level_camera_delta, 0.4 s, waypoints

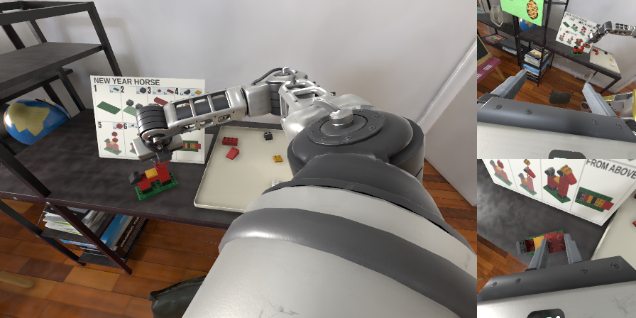R -231 399 444, -27 85 45, 86 0 51, 31. L -436 248 -303, -9 34 94, 99 -4 11, 110. Base. Head -62 43. Camera 524, 0 68 74, 100 0 0

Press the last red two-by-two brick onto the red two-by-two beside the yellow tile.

R488510493500496500470 L500500500 B500500500
